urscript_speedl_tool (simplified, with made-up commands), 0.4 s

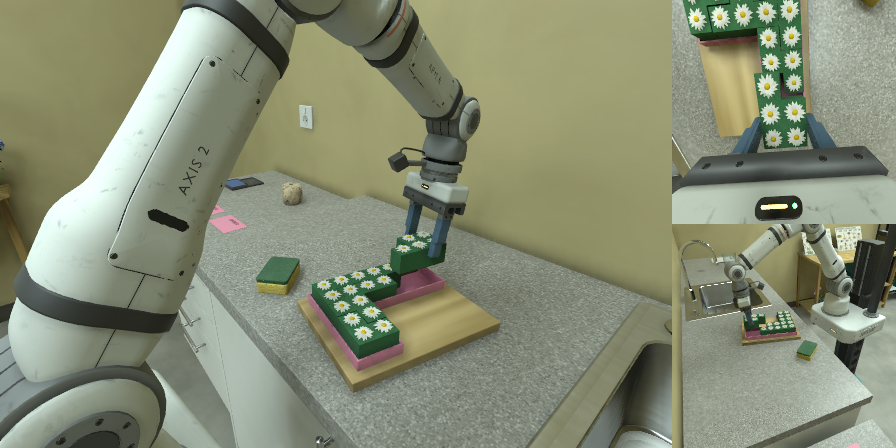R 156 294 585, -16 98 -7, -44 0 90, 60. Camera 401, 0 40 92, 100 1 0

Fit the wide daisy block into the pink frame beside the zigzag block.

speedl(in_tool([-0.010, 0.003, 0.054, 0.00, 0.00, 0.00]), a=5)
rq_move(123)
